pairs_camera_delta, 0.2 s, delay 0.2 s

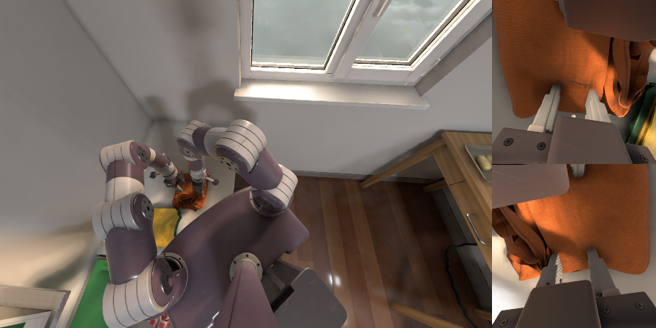R -242 135 898, -12 57 82, 12 -81 58, 40. L -356 123 902, 8 59 80, -12 81 -58, 39. Base. Camera 889, 0 -45 -90

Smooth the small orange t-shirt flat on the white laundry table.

R: position x=+1 y=-6 z=+3 rotation rx=+0.0 ry=+0.1 rz=+0.0 grip=+8 | L: position x=+1 y=-6 z=+3 grip=+9 | base forward=+0 left=+0 turn_left=+0.0
